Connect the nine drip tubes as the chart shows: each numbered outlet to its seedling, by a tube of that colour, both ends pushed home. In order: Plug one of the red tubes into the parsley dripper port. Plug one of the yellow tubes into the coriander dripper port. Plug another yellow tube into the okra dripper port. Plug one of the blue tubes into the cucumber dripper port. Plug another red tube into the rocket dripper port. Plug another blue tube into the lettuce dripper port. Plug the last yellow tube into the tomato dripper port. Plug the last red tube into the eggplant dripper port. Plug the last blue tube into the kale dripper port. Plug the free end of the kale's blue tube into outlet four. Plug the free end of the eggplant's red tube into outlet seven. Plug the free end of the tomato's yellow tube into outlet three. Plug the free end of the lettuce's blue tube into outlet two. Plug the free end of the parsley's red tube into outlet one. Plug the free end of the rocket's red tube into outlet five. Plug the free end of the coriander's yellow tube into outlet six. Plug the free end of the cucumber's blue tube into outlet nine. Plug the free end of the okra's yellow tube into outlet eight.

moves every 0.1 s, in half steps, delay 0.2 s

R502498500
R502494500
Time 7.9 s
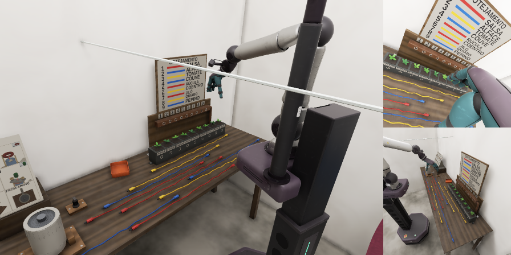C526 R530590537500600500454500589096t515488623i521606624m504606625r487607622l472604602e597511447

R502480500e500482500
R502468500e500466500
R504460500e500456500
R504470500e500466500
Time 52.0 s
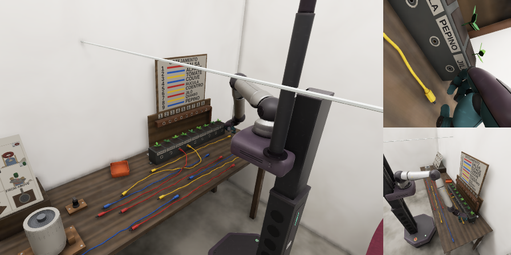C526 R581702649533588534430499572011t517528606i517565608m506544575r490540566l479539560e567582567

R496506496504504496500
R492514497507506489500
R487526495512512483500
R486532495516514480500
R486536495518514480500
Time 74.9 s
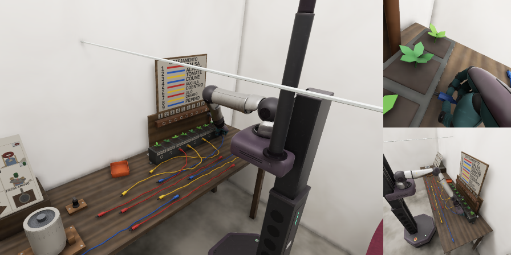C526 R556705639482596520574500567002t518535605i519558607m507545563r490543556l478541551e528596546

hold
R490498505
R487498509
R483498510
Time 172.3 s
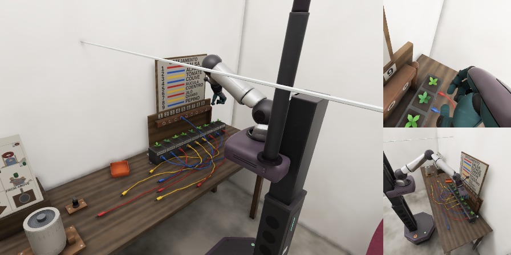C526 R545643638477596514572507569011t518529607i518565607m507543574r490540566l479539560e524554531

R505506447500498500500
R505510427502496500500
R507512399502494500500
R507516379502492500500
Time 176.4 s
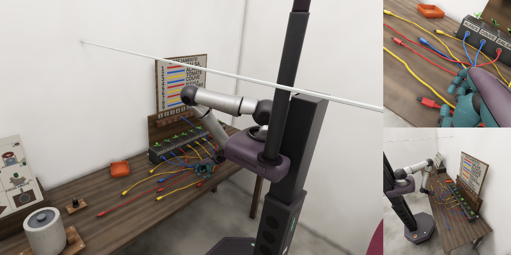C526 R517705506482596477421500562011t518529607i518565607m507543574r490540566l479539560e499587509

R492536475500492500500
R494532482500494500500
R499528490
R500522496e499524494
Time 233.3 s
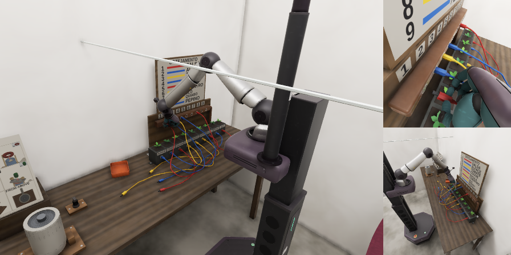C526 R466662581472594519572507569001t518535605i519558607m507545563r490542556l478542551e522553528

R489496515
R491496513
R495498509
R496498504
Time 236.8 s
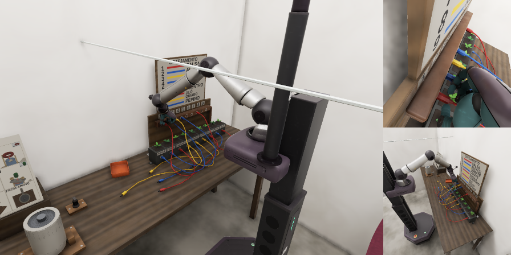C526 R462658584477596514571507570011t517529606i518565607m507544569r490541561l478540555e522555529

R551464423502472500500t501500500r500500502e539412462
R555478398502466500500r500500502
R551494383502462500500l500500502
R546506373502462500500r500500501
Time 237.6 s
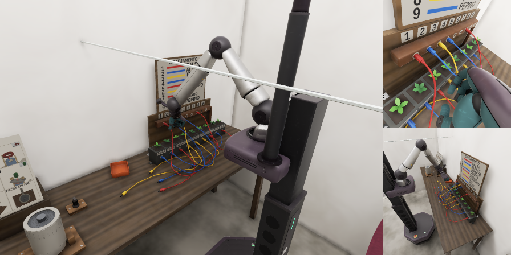C526 R476654550473596507539504592011t518529606i517565607m507544574r490540566l478540559e531531514

R542514370502460500500
R538524372502458500500
R531536375502458500500
R517556384502456502500
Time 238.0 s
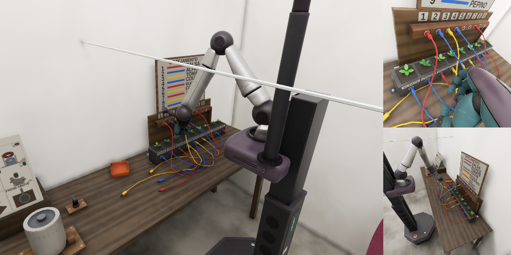C526 R482656527472596502516503599011t518529606i517565607m507544574r490540566l479539560e530527506

R504576393500454502500
R490596411500454502500
R477608428500456502500
R469616445502458502500
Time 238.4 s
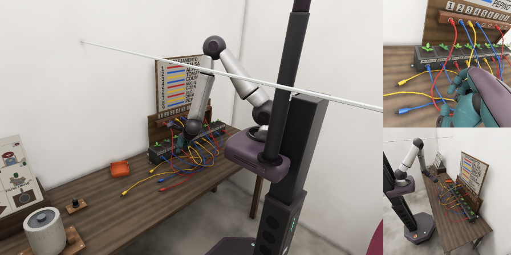C526 R483668508472596495489502599011t518529606i517565607m507544574r490540566l479539560e519535503

R464620455502460502500
R464616461502462502500
R465608465500466504500
R473586472500472504500
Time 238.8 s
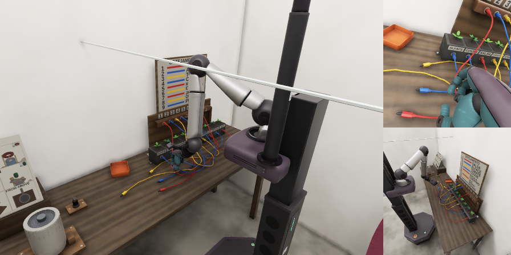C526 R477689499474596490465501594011t518529606i517565607m507544574r490540566l479539560e505556504

R480566480500480502500
R487540489500486502500
R493522495
hold
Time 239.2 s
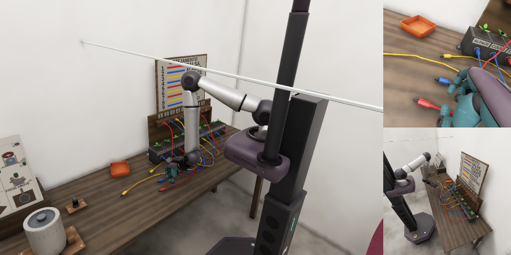C526 R473702494474596486453500588011t518529606i517565607m507544574r490540566l479539560e500570503

hold
hold
R495508494500498500500
R487516489500496500500
R478528482500494500500
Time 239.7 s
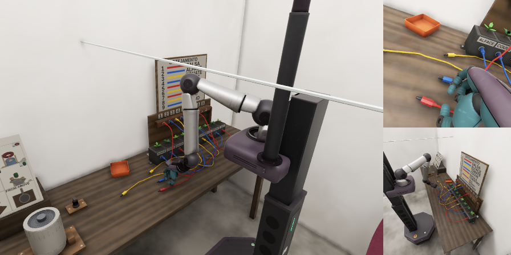C526 R472703494474596486451500587011t518529606i517565607m507544574r490540566l479539560e499571503

R474534480500492500500
R478536482
R487534487500496500500
R495528494
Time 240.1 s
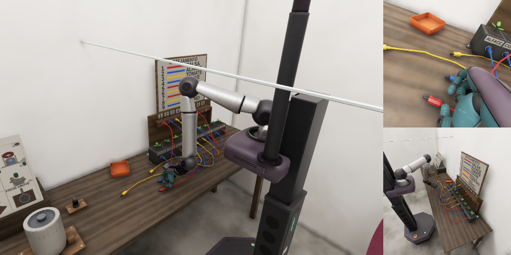C526 R468708491475596485448500585011t518529606i517565607m507544574r490540566l479539560e497577501

R500522498
R500514500
hold
hold
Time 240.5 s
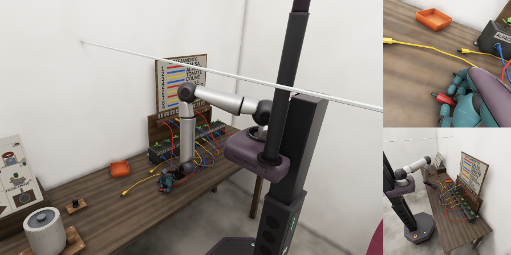C526 R467713490475596484447500585011t518529606i517565607m507544574r490540566l479539560e496581500

Rt500505500i501496500
hold
Ri501495500
Ri500495500
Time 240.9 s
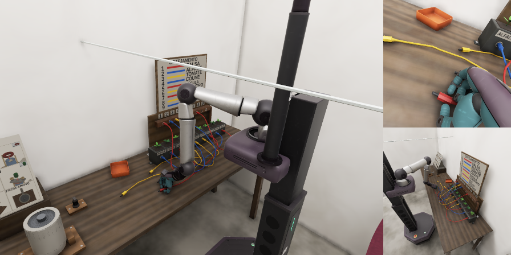C526 R466714490475596484447500585008t518531606i518564607m507544574r490540566l479539560e496581500

Rt500499500i500498500
Rt501505497i501493497m500500498r500500499l500500499
Rt502514492i503486491m500500497r500500497l500500497
Rt502521487i504481486m500500497l501500497
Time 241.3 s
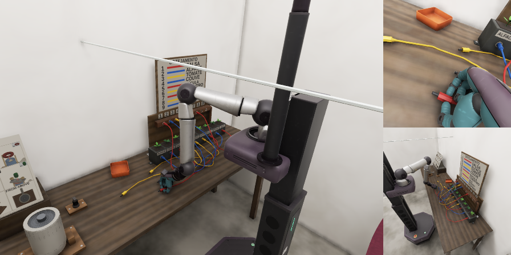C526 R466714490475596484447500585005t518533606i518560608m507544574r490540566l479539560e496581500

Ri504482488m500500497r500500497
Rt502521488i504480488m500500497r500500497l501501497
Rm500500497
Ri504480487m500500497r500500497
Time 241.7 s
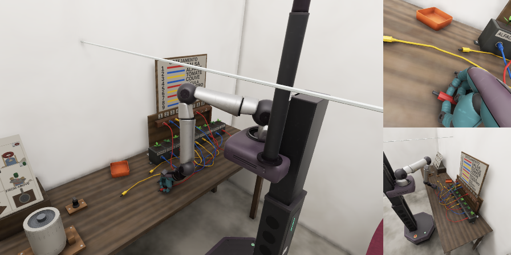C526 R466714490475596484447500585001t518535605i519558607m507544571r490540563l479539557e496581500

Rm500500497r500500497l500500498
hold
Ri504480486m500500497r500501497l500500498
hold
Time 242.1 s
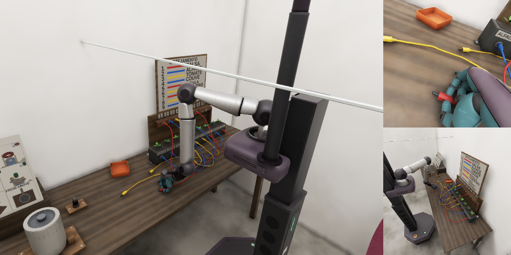C526 R467714490475596484447500585001t518535606i519558608m507544567r490540559l479540554e496581500

hold
R504482500m500501498r499501499l500501499
R508464501500504500500
R522440504500512502500
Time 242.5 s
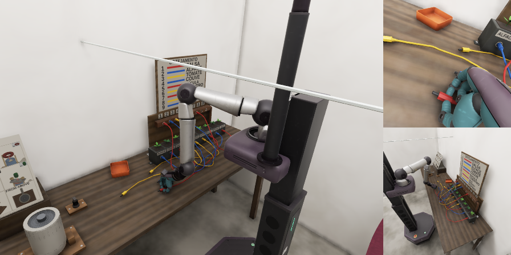C526 R467713490475596484447500585001t518535606i519558607m507544564r490541557l479540552e496581500

R539428506498524502500r500502499l500501499
R565418512496534502500
R584414516496542502500
R601418525496546502500
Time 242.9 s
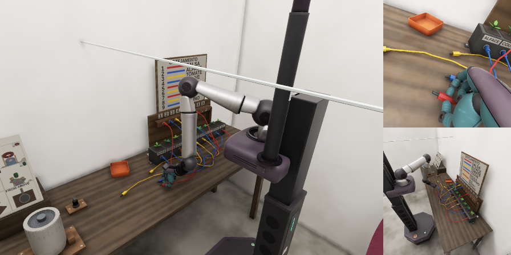C526 R472702491472595487457500590001t518535605i519558608m507545563r490543556l478542551e499571501

R607424532496548502500
R609436548496550504500e534454539
R606444562496550504500e541460552
R604454577498548504500
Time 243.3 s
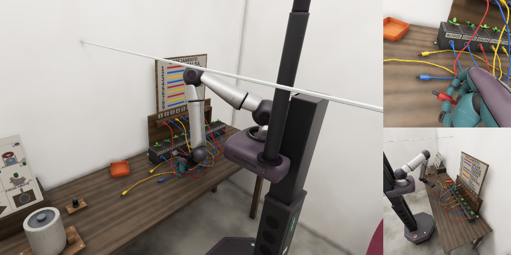C526 R489689497468594493484502599001t518535605i519558608m507545563r490543556l478542551e504560506

R602460581498548504500
R600464585498546504500
R602468585498546504500
R602472585498544504500
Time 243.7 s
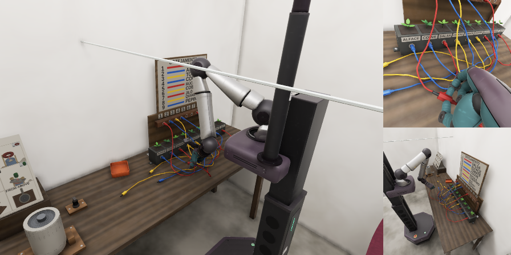C526 R506681510464593501513504599001t518535605i519558608m507545563r490543556l478542551e512554516

R604474583498544504500
R606474581500544504500
R606474581500544504500
R604472583500544504500
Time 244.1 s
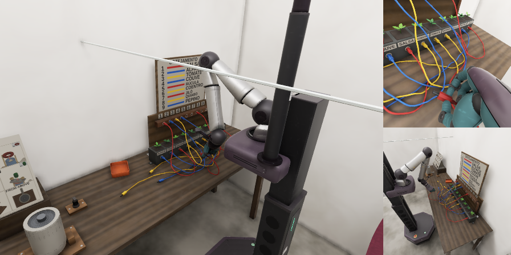C526 R524677525463592510538505592001t518535605i519558608m507545563r490543556l478542551e523549526

R597470589500544504500
R579466599500540504500
R556464609500536502500
R523462618500530502500
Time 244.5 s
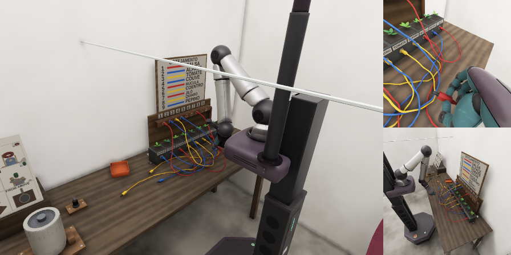C526 R541672541465592519561506579001t518535605i519558608m507545563r490543556l478542551e538541532

R493462621500522502500
R463464618500514502500e521460472
R442464612e504474474
R428466607e490488479
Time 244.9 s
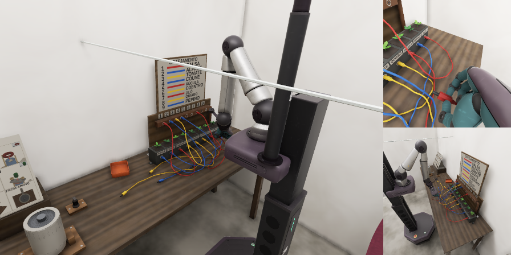C526 R542666562467591525572507569001t518535605i519558608m507545563r490543556l478542551e547531528

R421468606e485498485
R421470604e484506496
R421470604e484514505
R421470604e490520517
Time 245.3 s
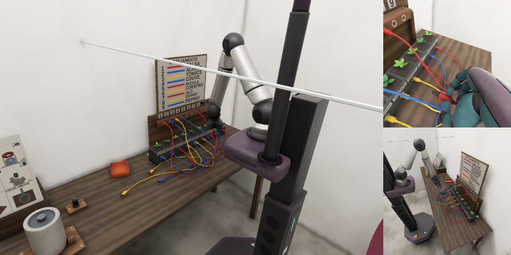C526 R529660581467591525572507569001t518535605i519558608m507545563r490543556l478542551e546529525

R421470604
R423476604i505479485
R425486601
R434510585
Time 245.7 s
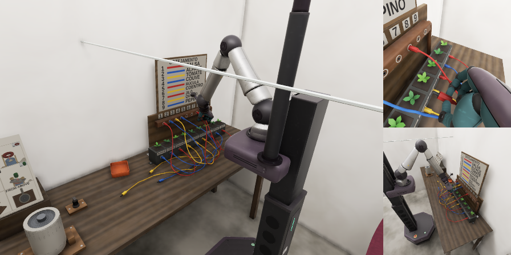C526 R515656599467591525572507569001t518535605i518558608m507545563r490543556l478542551e544533529

R446532567
R464540544
R478534524502500500500
R491520511
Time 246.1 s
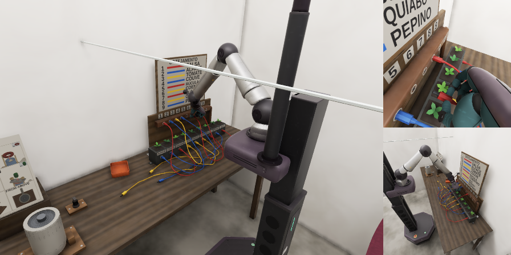C526 R505660612467591525572507569001t518535606i518558608m507545563r490543556l478542551e542544537

R496508502
hold
hold
hold
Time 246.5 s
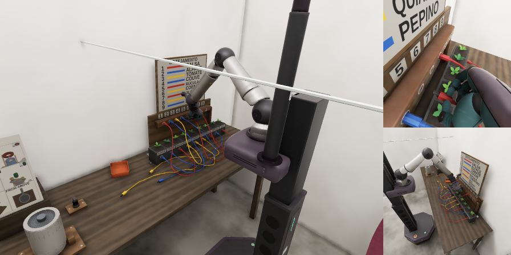C526 R503662614467591525572507569001t518535606i518558608m507545563r490543556l478542551e540547538

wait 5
R496498502496498496500
R493498507491498491500
R487498513487496485500
R486498517482496484500
R486498517485498487500
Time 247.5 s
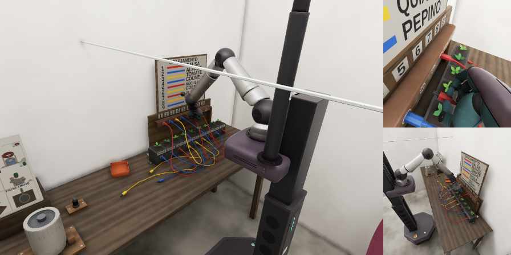C526 R502662614470593522572507569001t518535606i518558608m507545563r490543556l478542551e541548540

R485498515
R487498513496498496500
R489498511
hold
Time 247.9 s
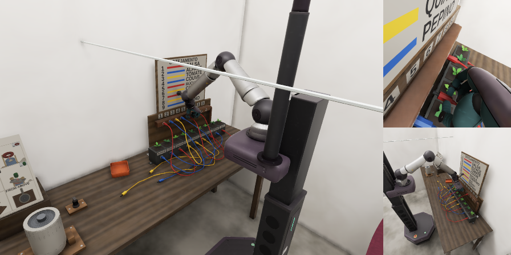C526 R500662617476596514572507569001t518535606i518558608m507545563r490543556l478542551e542553543

hold
R496496502
hold
hold
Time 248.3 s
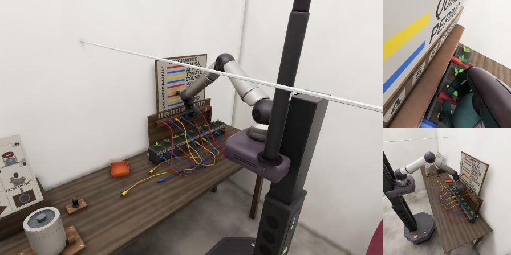C526 R499662618477596514571507570001t518536605i518558608m507545563r490543556l478542551e542554543

R498498500
hold
hold
hold
R494496503
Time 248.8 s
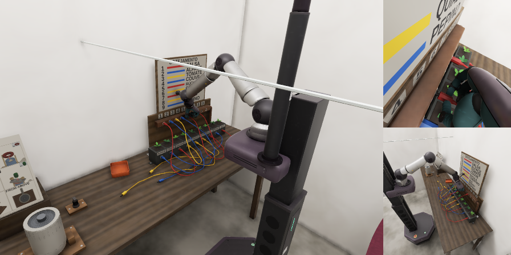C526 R499662618477596514571507570001t517536605i518558608m507545563r490543556l478542551e542554543

R489494507t503520489i505479484
R485494507
R483494508
R481496510
R481496510
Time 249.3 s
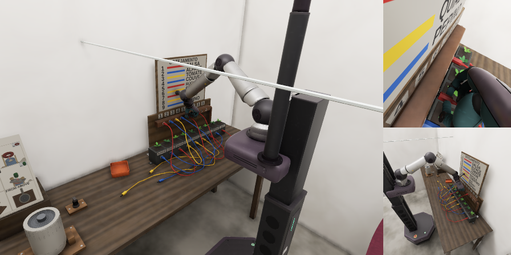C526 R498662619477596514571507570001t517536605i518558608m507545563r490543556l478542551e541555544

R481496508
R484496503
hold
R484496505
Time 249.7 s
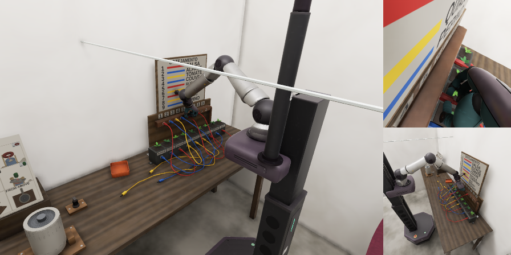C526 R497662620477596514572507569001t516536605i518558608m507545563r490543556l478542551e541556544

Rt504520487i505479486
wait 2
R490496503
R496496500
R500496496
R501498494t503516491i503484490
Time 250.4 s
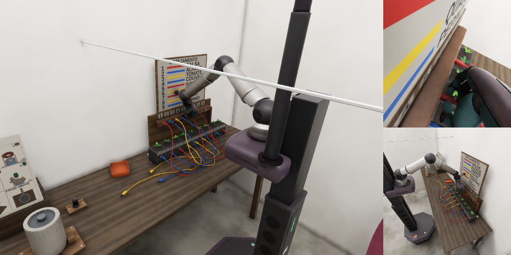C526 R497662620477596514572507569001t516536605i518559608m507545563r490543556l478542551e541556544

Rt500506497i501494497
Rt499499500i500501500
R498498498t499496501i499503500
R498498498500500500500t499496500
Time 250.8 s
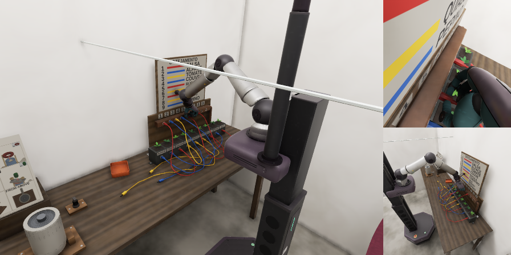C526 R497662620477596514571507570002t517536606i519559608m507545563r490543556l478542551e541555544

hold
Rt500499499
hold
R502496498t500497500i499503499m500499502r500499502l500499501
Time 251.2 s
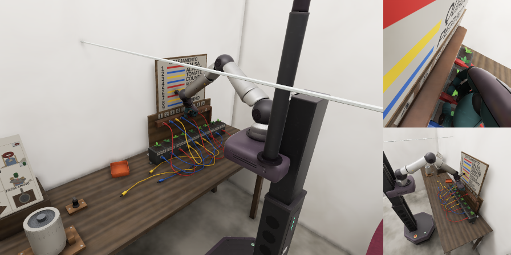C526 R497662620477596514571507570006t516533605i518562608m507545563r490543556l478542551e541555544

R504486496t501496501m500499506r500498504l500499503
R507474491t501495502m500498507r500497505l501498506
R516464482502494500500t501495502i500501500m500499507r500498506l500499504
R525460472502488500500t501499501m499500506r500500504
R527458447502476500500r500501504l500500502
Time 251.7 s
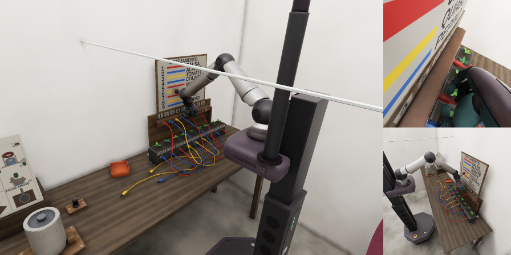C526 R498659619477596514571507570011t517528606i517565607m507543570r490540561l478540555e543552543

R517462422500466500500r500500502
R489474401500460500500t500501500r500500502e507430447
R462490389502458500500l500500502
R441500383502458500500r500500501
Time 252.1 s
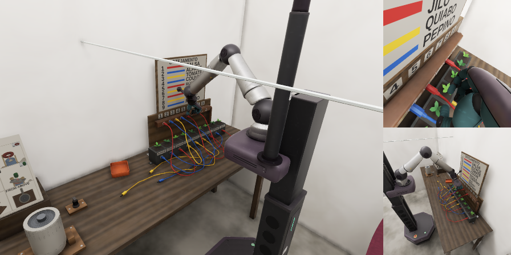C526 R500652607475596511557506582011t518528607i518566607m506543574r490541565l478540557e547539536

R433504382502460500500
R433504384502460500500l501500501
R433506384500458500500
R433506384500458500500l501499501
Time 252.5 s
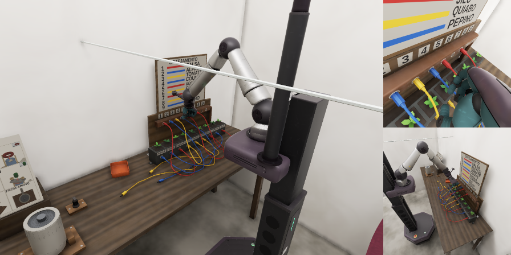C526 R489653587473596506536505593011t518529607i518566607m506543574r490541566l478540559e542534527

R435506384500458500500
R433506384502458502500
R433510384502458502500
R431518386502458502500
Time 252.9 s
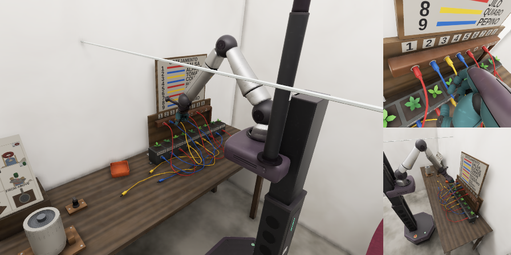C526 R477654567472596499511504599011t518529607i518566607m506543574r490541566l479539560e537531521

R431526388500458502500
R432536392500456502500
R432544394500456502500
R432554400502456502500
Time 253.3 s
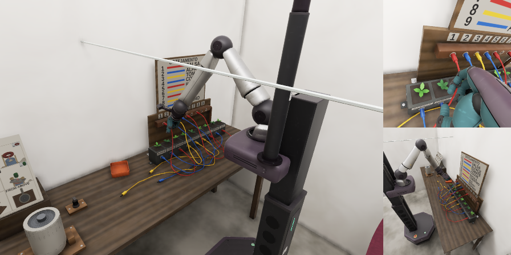C526 R464658547473596493486503599011t518529607i518566607m506543574r490541566l479539560e531533517

R433562404502458502500
R435568408500458502500
R435572410500460502500
R435574410500458502500e449580509
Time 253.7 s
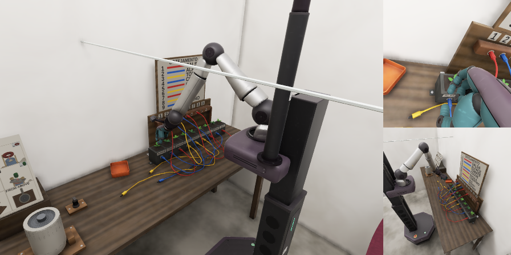C526 R452669530475596487461502592011t518529607i518566607m506543574r490541566l479539560e521542517

R435574410500458502500
R435574410500458504500
R436574412500458504500
R435574410500458504500
